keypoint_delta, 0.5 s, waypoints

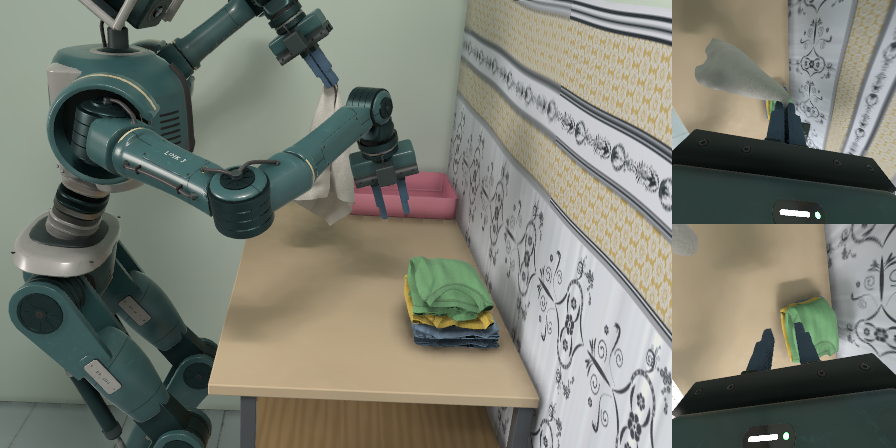R 132 442 1216, 30 93 23, 95 -31 1, 30. L 3 245 1372, 62 79 1, 76 -60 -26, 2. Base. Camera 646, 2 37 93, 100 -6 0

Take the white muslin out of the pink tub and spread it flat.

R494513461463476568475484569 L500500499502497500496503502 B500500500
